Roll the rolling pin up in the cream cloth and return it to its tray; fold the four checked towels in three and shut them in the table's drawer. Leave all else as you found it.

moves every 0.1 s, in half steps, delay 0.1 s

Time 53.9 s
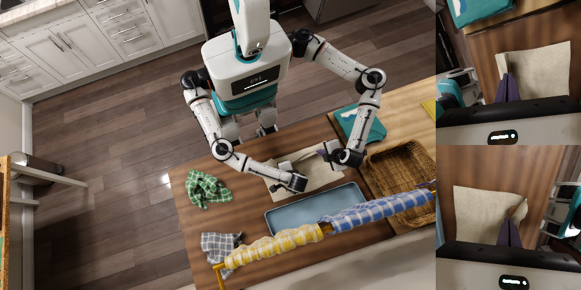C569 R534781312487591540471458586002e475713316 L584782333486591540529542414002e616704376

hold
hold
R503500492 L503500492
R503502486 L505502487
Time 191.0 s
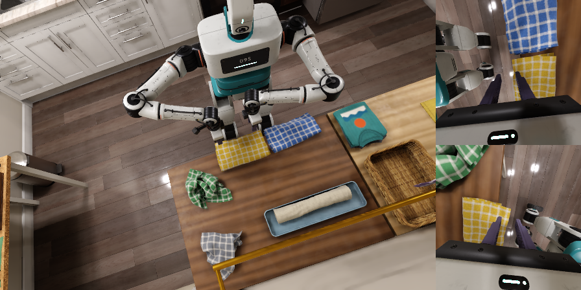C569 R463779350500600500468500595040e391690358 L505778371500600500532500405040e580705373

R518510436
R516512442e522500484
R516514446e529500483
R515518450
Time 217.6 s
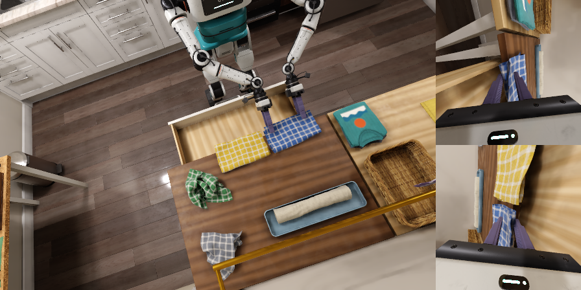C569 R530792366527550418484587547028e445733444 L573793385528550418516413453032e583717495

R500500500500500500494
L500500500500500500494
R500500500500500500494
R500500500 L500500500500500500494
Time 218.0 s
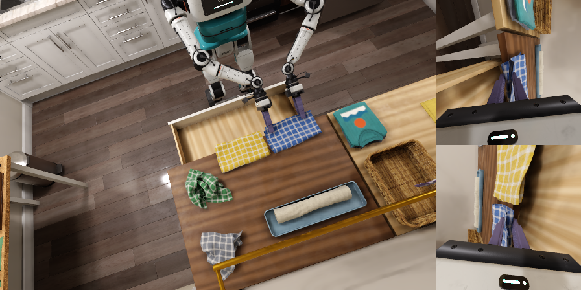C569 R530792366527550418484587547016e445733444 L572793385528550418516413453021e583717495

R500500500500500500495
L500500500500500500495
R500500500500500500496
L500500500500500500497
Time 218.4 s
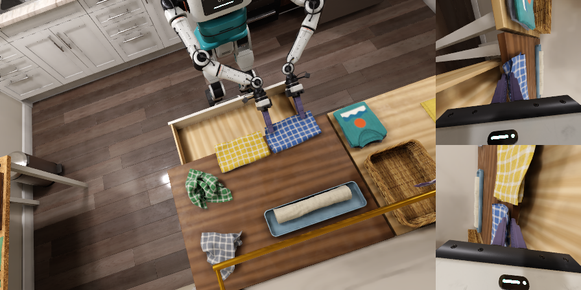C569 R530792366527550418484587547011e445733444 L572793385528550418516413453009e583717495

R500500500500500500497
L500500500500500500497
hold
hold
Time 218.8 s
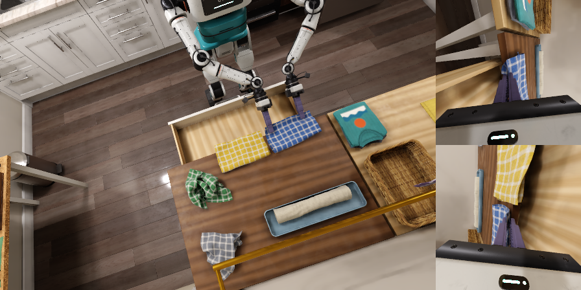C569 R530792366527550418484587547009e445733444 L572793385528550418516413453003e583717495

R500500500500500500497 L500500500500500500504
hold
R500500500500500500497
hold
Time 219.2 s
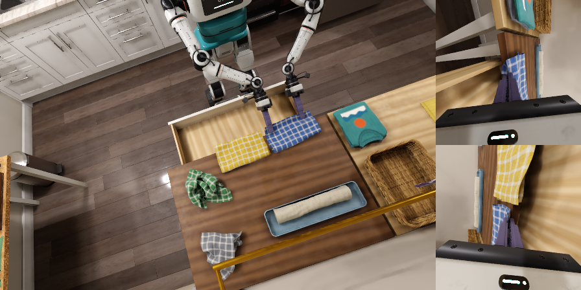C569 R530792366527550418484587547003e445733443 L572793385528549418516413453003e583717495

hold
hold
R499480502502500501500 L500476500502500501500
R499458504504500501504 L499452502504500501500
R496444507506500502500 L499440504506500502500
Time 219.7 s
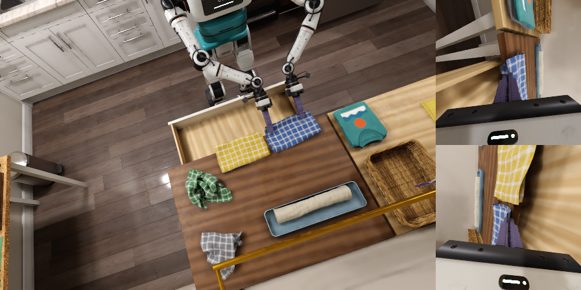C569 R530789366527550418484586548003e443731442 L572790385528550418516414452003e584714496

R492442510506500502500 L496442507506500502500
R487436519508500503500e473458474 L490436516508500503500e512442508
R481432530511500504500 L483432526511500504500
R472440539513500505500 L476440534513500505500
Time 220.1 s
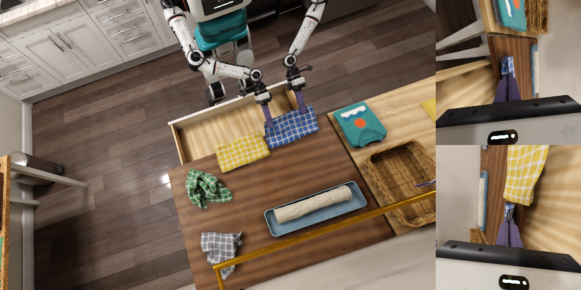C569 R528775370527555421482583552004e437722436 L571776388526555421518416448003e587701498

R467454541513502505500 L470456538514500503500
R468476538511502504500 L472476533512500502500
R468494531509500503500 L473492524509500503500
R468502527509500503500 L472500520509500503500
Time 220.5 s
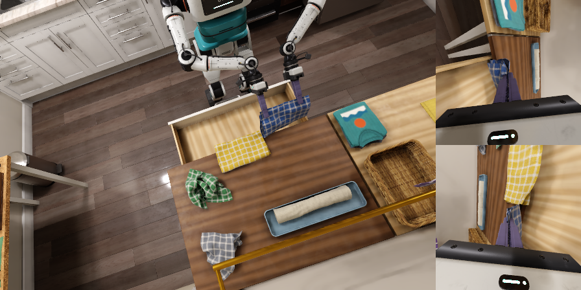C569 R522767379525563426480578559004e429719433 L564768395525563426520422441003e588695500

R469502523509500503500 L471502517509500503500
R480502514 L482500509
L495500502
hold
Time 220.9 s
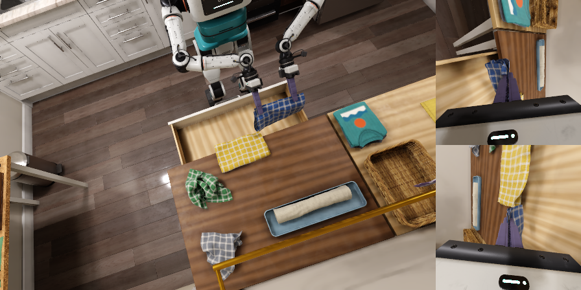C569 R516768383524566429478575563004e425718432 L560768398524566429521425437003e587693499

hold
hold
hold
hold
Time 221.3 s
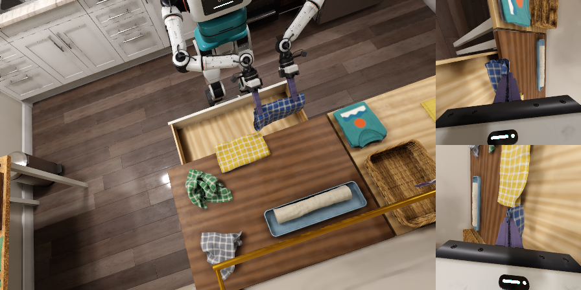C569 R516768382524567429478575563004e425718432 L560768398524566429521425437003e587693499

hold
hold
hold
hold
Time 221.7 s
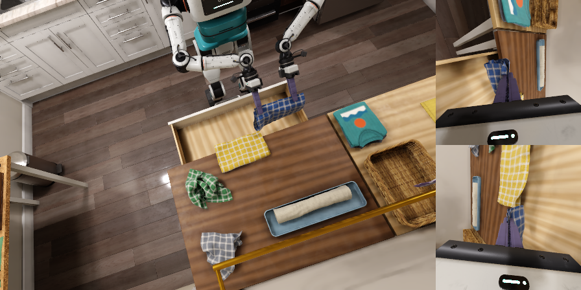C569 R516768382524567429478575563004e425718432 L560768398524566429521425437003e587693499

hold
hold
R501530498502500501500 L501530496504500501500e493508489
R501562496504500501500 L503562492e489526482
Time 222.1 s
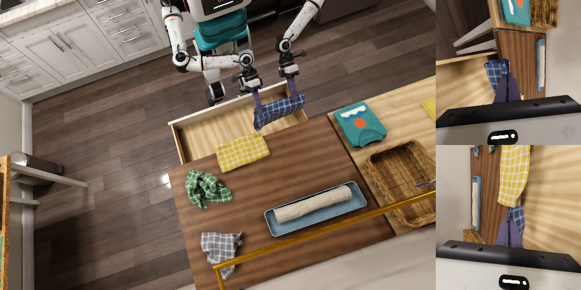C569 R516768382524567429478575563004e426719432 L560769398523567429521425437003e587694498

R501574496506500502500 L503572491504500501500e486532478
R499568496506500502500 L504566495506500502500
R499562496506500502500 L501560496508500503500
R501560498508500503500e512516508 L501560496508500503500
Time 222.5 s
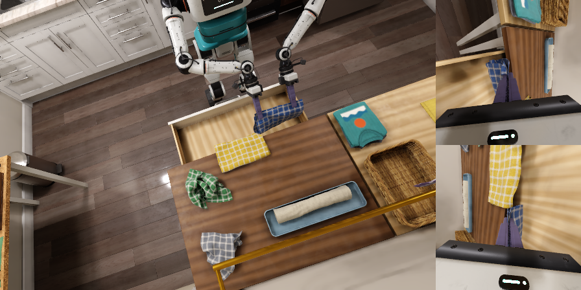C569 R517783381523570432477572566004e428726434 L560783396523570432522428434003e584701494

R501556498509500503500 L501556498508500503500
R500552500510500501500 L500552500509500503500
R497548508512500502500 L497548508511500504500
R495546513513500505500 L495544515516500503500
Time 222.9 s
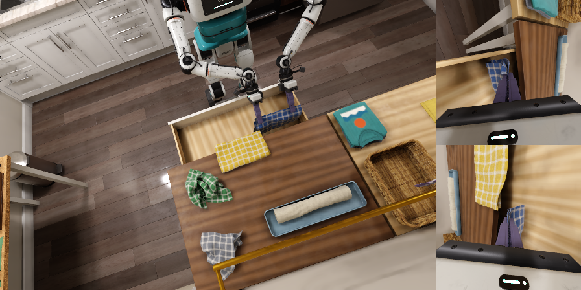C569 R517796381521575437476567571004e430729436 L560796396521575437524433429003e581706491

R493542521515500505500 L494542523516500503500
R491542526517500506500 L492542529515500505500
R490544530517500506500 L488546534515500505500e495506496
R488546534515500505500 L488546534517500506500e492504493
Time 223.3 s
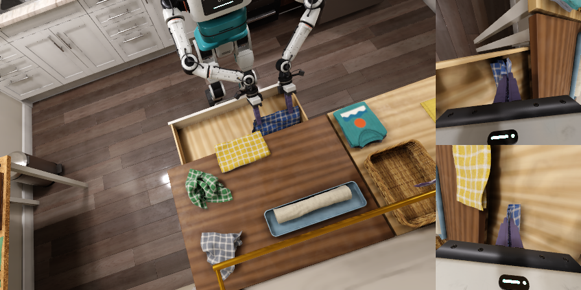C569 R515805386518582446474557578004e431732438 L559805401518582445526442422003e580708490

R488542534515500505500 L488542534517500506500
R488538534515500505500 L490538535515500505500e498518499
R490530528511500504500 L492530529511500504500e506522508
R492524523508500503500 L494524523508500503500e506520508
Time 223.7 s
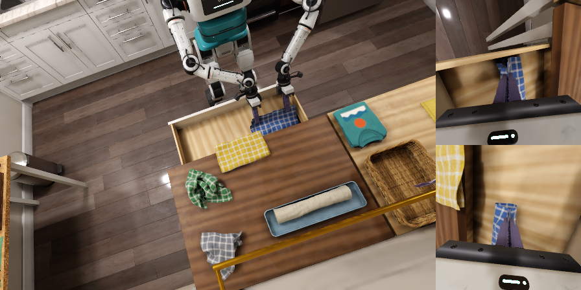C569 R513814393515588455472547583004e432735439 L556814409515588455528453416003e580711490

R491520520508500503500 L494518519506500502500e502512505
R492516518508500503500 L494516517506500502500
R495512513506500502500 L495512513506500502500
R497508509506500502500 L496510511506500500500
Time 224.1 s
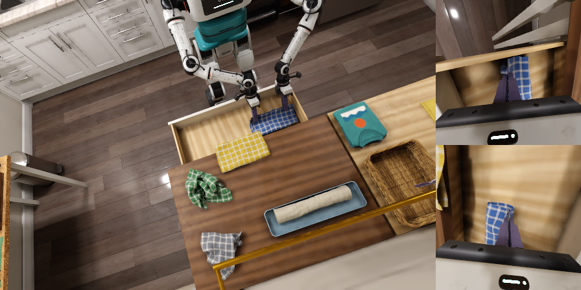C569 R511818398514590460471543586004e431737440 L555818413513590459529457414003e580713491

R498504506
L501500503502498501500
hold
L500500500
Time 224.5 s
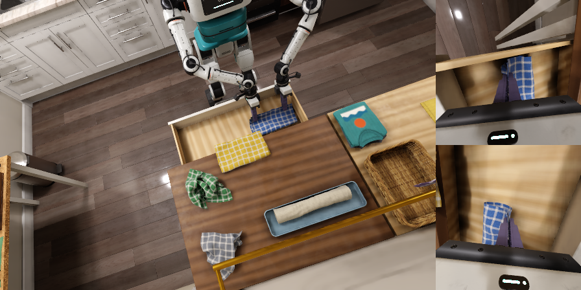C569 R511819399513591461471541586004e431737440 L555819414513591461529459414003e580713490

hold
R500500500500500500510 L500500500500500500510
R500498500502500501506 L500500500502500501506
R499498502502500501514 L499500502502500501514
R499496502502502501500 L499496502504500501500
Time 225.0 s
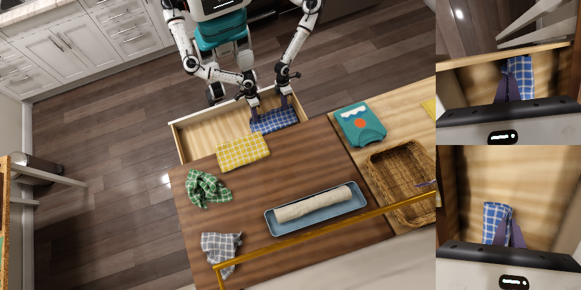C569 R511818399513592462470540587014e431736440 L555819414513591462530460413005e579713490

R499496504504502501513 L499494504504502501521
R499494504504500501500 L499494504
R499492504502500501505 L499492504502500501516
R498484506502500501500 L498482506
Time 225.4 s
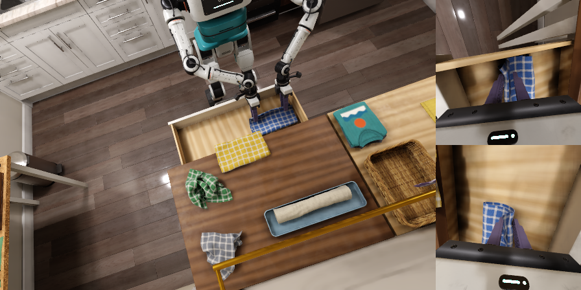C569 R510817400512592464471538588032e431736440 L554817415512592464529462412031e580712491

R497474509502500501505 L497474509502500501505
R496466511 L495466513
R497462509498500499500 L495460509500500500500
R499458502494500498500 L498460499494500498500
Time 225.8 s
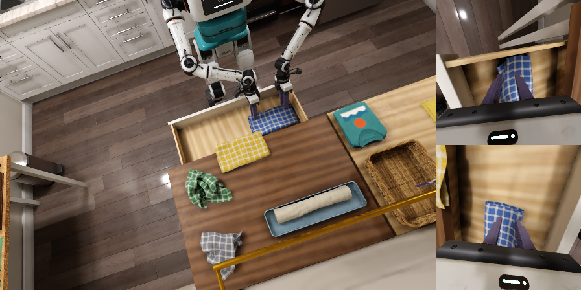C569 R510810402512592464471538588037e429733438 L554810417512593464529462412036e582707493

R503460492491500497500e489478488 L501462492489500496500
R507460486489500496500 L503460484487500495500
R507462479487500495500 L505462480489500496500
R505478487 L503476486492500497500e499486497
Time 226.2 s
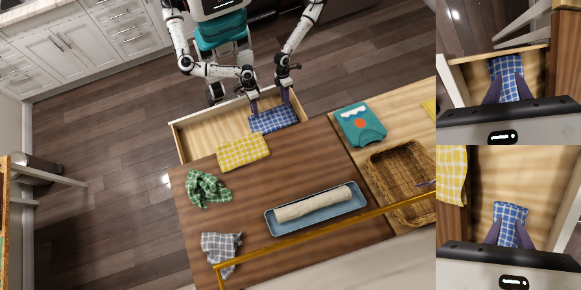C569 R511802399515589456472546584037e427729436 L554801414515589456528454416036e584704495

R502494494
hold
hold
hold
hold
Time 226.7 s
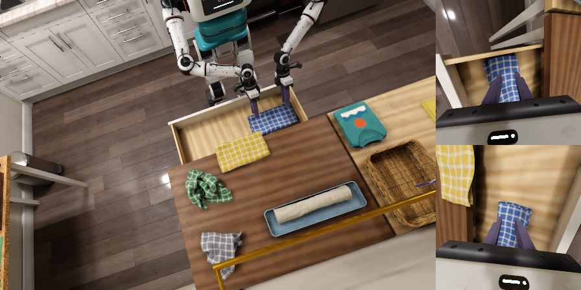C569 R511801398515588456472547584037e427729435 L554801413515588455528453416036e584703494

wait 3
R479484488492500497503 L480484489492500497504
R459468478485500495507 L462468476485500495507
R449462470481500494500 L453462469481500494500
R450468468481500494510 L454468467481500494505
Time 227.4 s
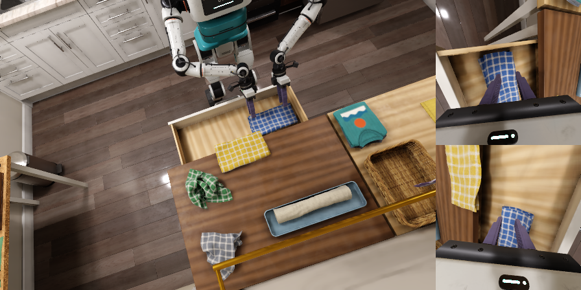C569 R504795394518583447474555579044e418728433 L548795409518583447526444421043e582703492

R448472465480500495500 L452474467481500494500
R445478464480500495504 L449478464481500494503
R442484461483500494500 L447482463480500495500
R442490461483500494505e437494504 L446488460482500496505e455514465
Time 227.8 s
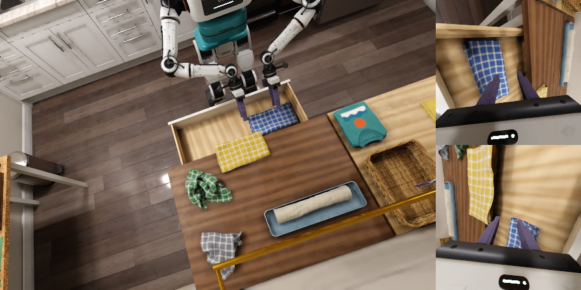C569 R492790386521574436476567570051e404727433 L537790401521574436524433430050e575706485

R440492458483500494500 L445492458483500494500
R439496456483500494505 L443496457483500494505
R436500453483500494500 L440500454483500494500
R435502450483500494505 L438502451483500494505
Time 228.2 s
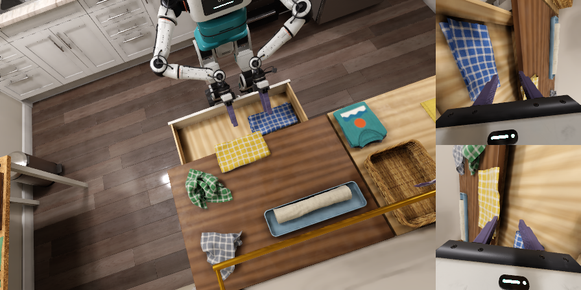C569 R479789376525564427480577561061e390727435 L524789392525564427521423439060e563711477

R432504445485500495500 L435504448483500494500e428530471
R429508442484500497505 L434508446483500494505e417528471
R427512441483500494500 L431512442483500494500
R432516445485500495500 L435516444485502495500
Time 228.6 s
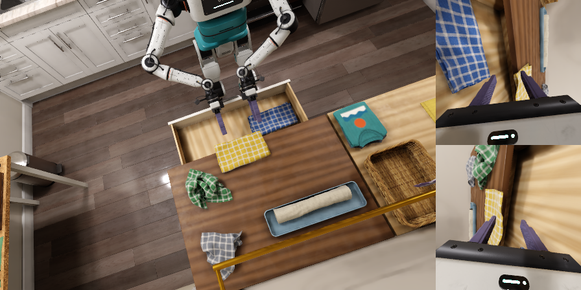C569 R464791364527554420483584551071e379728440 L510791379528554420517416449070e545718471

R457510464491500497500 L461510466491502497500
L489502490
hold
R502498501
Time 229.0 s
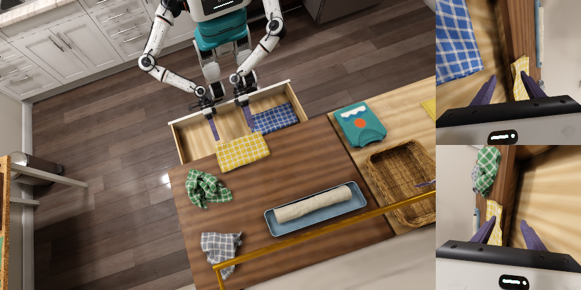C569 R458792359528550418484587547071e376729442 L505792375528550418516413453070e538722471

hold
L500500500
R506502483500500500495e514494490 L506502483500500500495
R517504451 L516504453
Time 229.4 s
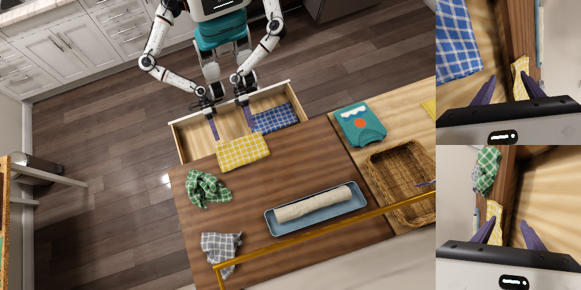C569 R459792358528550418484587547071e377728441 L505792374528550418515413453070e538722471

R523506427500500500490 L521508431499500502490
R524506424 L523508426
R518508441500500500487 L518510443500500500497
R510514470 L510514470
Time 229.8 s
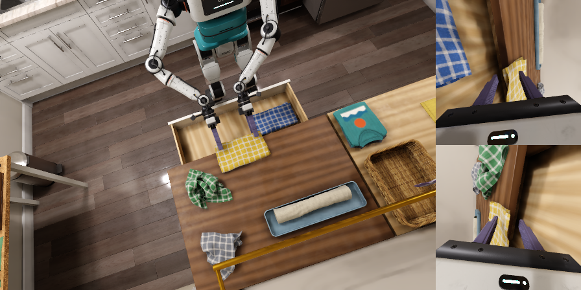C569 R464794343528550418484587547058e388729437 L510794359528550418516413453057e529726471

R504520489500500500497 L503520491500500500497
R502522494 L501522496
R501516498 L499518497
R497508508 L499508502
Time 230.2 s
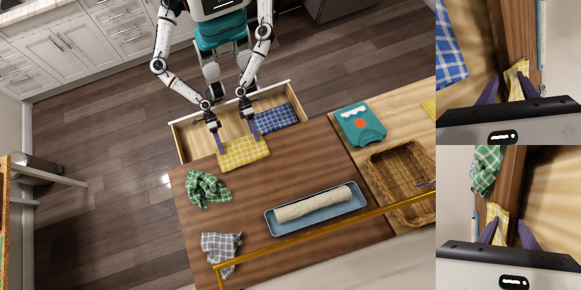C569 R464798341528550418484586548055e391732437 L511798358528550418516413453054e524730472

R496502511 L499500504
R495500513 L499500504
R496500511 L498500506
R496500511 L498500506
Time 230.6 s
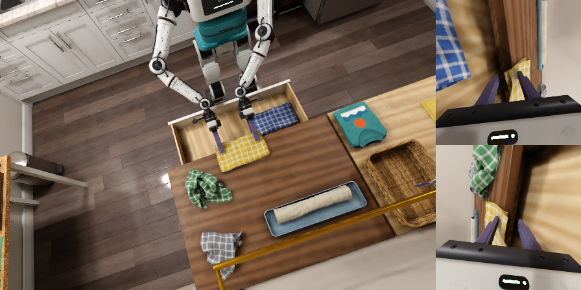C569 R463798344528550418484587547055e389732438 L510798359528550418516413453054e525730472

R496494507500502500492 L499494502500500500492
R501482498 L501482498
R503476491500500500481 L501476496500500500481
R503482491 L503482497
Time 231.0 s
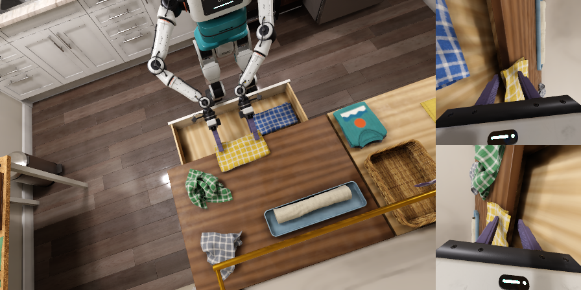C569 R463795344527550418484587547040e388730438 L510795359528550418516413453054e527728471

R502488494500500500485 L501488498500500500470e504486495
R502490494 L500490500
R501490498500500500490e499488496 L497490501500500500490
R501490504500500500490 L499492504500500500490
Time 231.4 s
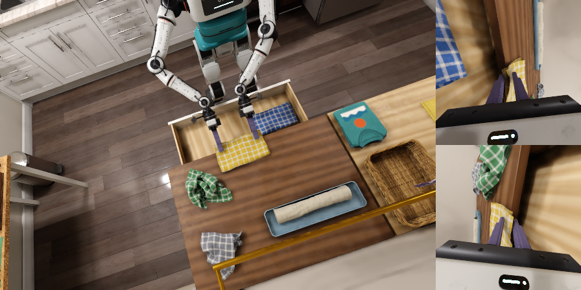C569 R464793343527550418484587548015e388729437 L510793359528550418516413453014e528725470

R498492506500500500493 L498494506500500500493
R499498504500500500493 L501496504500500500493
R498500499500500500493 L499500502500500500493
hold
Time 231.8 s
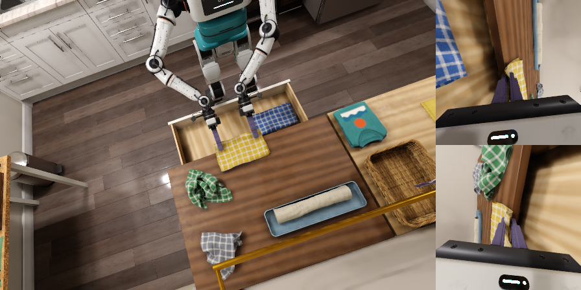C569 R463792344527550418484587548015e387728437 L510792360528550418516413453005e530725470

R500500500 L500500500500500500495
R500500500500500500495
hold
hold
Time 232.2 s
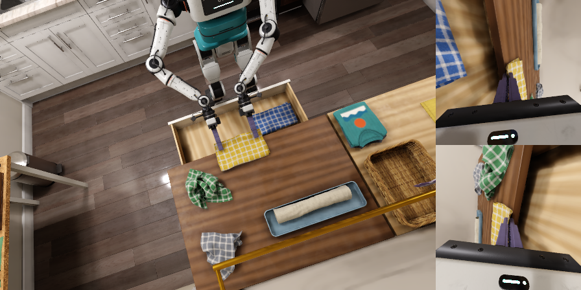C569 R463791344527550418484587547003e387728437 L510792360528549418516413453003e530725470

hold
hold
R499482504502500501500 L497480501504500501500
R496460505504500501500 L497458503
R496446507506500502500 L496446507504500501500
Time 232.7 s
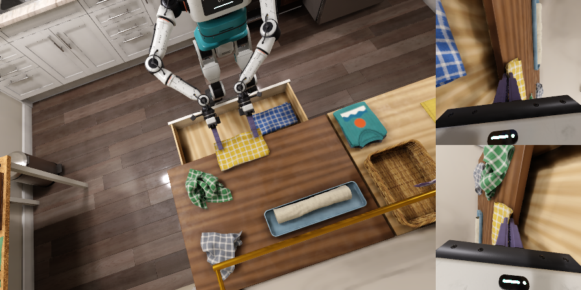C569 R463787344527551418484586548003e385725436 L510787360528551418516414452003e532721470

R494446513506500502500 L494448513506500502500
R481446523508500503500 L483446524508500503500e525448496
R472446533509500503500 L472444533509500503500e518448496
R465454541511500504500 L463452540512500502500
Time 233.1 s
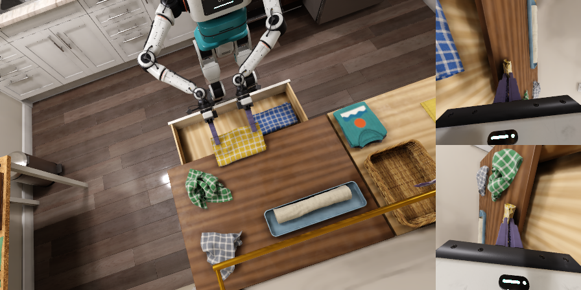C569 R459775349526555421482583553003e378716437 L506775365526555421518417448003e537711468

R460468543511500504500 L460468541514500503500
R459496534513500505500 L459498534513500505500
R460524524513500505500 L459524526513500505500
R467546516513500505500 L466546518513500505500
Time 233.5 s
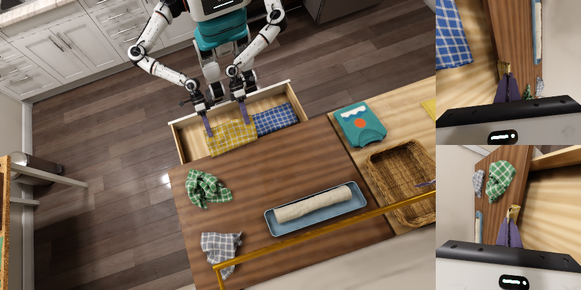C569 R451773357524563426480578560003e370711441 L497774372524563427520423440003e536709468

R475554512513500505500 L476554513513500505500
R487554506511500504500e505504498 L487552506511500504500
R497550501509500503500e513502492 L496548501509500503500
R501548498508500503500 L501550498508500503500
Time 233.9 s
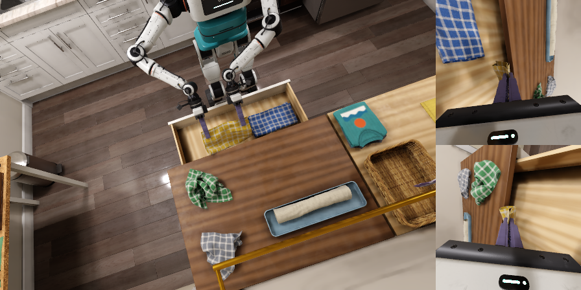C569 R447785358523570432478572566003e371713440 L494785374523570432522429433003e531715468

R501548498508500503500 L501548498506500502500
R501548498508500503500 L500546500508500503500
R500544500508500503500 L500546500508500503500e482518504
R499544508511500504500 L498544506511500504500
